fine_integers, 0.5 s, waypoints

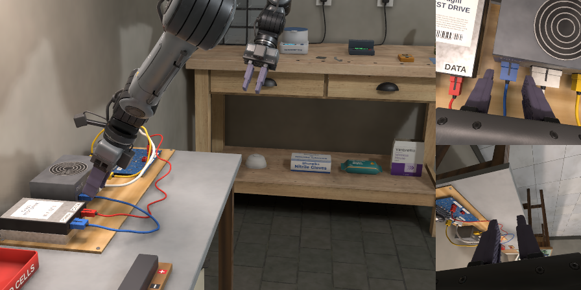R 145 -240 185, 16 56 -81, -99 5 -16, 27. L 391 278 65, 46 4 -89, 8 -100 0, 44. Base. Camera -165 1339 562, 24 -92 -33, -97 -25 0
14460,-23981,18525,-18100,18169,4073,2660,39132,27770,6460,-30267,-1197,-7473,4354,0,0,0

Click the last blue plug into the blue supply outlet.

14448,-23955,18518,-18099,18170,4073,2660,33648,28665,14583,-30264,-1205,-7470,6960,6,0,-1
